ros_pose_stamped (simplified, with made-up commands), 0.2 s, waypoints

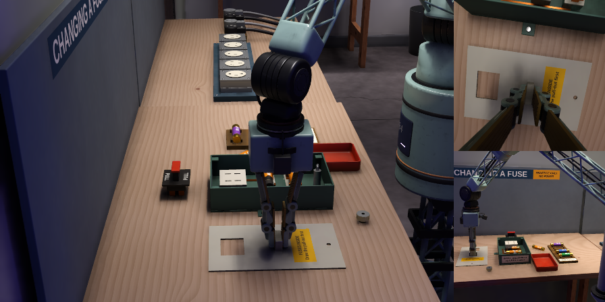R 591 693 32, 0 0 -100, -100 0 0, 14. Camera 704 1811 756, -1 -90 -43, -100 2 -2
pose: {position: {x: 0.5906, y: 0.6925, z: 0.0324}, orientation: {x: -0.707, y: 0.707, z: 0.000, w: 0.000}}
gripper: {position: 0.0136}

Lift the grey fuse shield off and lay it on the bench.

pose: {position: {x: 0.5906, y: 0.6924, z: 0.0315}, orientation: {x: -0.706, y: 0.708, z: -0.001, w: -0.001}}
gripper: {position: 0.0459}
